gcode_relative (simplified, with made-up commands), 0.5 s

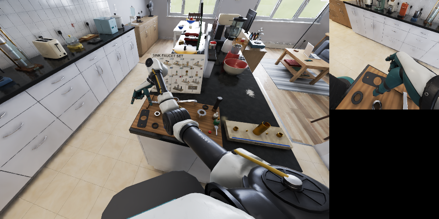R 562 -34 141, -42 18 -89, 39 92 0, 72, tips 15 -12 123, 16 106 124, 6 44 74, -10 40 66, -21 39 60. Base. Head -17 48. Camera 71 -26 610, 64 -20 -75, -30 -95 0

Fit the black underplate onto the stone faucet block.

G91 G1 X-1.5 Y5.8 Z-66.5 A0.0 B0.0 C0.0 S45.1
M100 (thumb) 0.3 15.4 2.2
M100 (index) -0.1 -17.0 1.9
